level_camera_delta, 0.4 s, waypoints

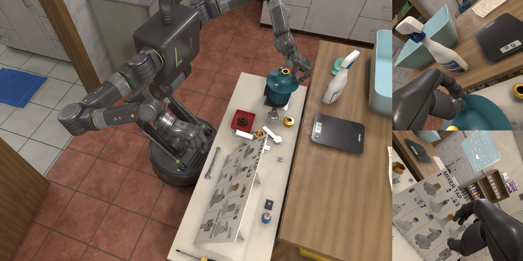R -38 904 543, 26 88 -39, 94 -32 -11, 35, tips 15 22 125, 24 72 126, 6 72 125, -10 40 66, -21 39 60. L 439 1002 974, -1 100 1, -99 -1 14, 6, tips 16 -36 124, 23 -55 125, 6 -59 125, -10 -42 59, -22 -40 54. Base. Camera 1976, -3 82 57, 100 4 0

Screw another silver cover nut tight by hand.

R500500500500500500501t500500500i500500500m500499500r500500500l500500500 L501500502499589499494t499496499i500504499m500502499r500500500l500499499 B500500500
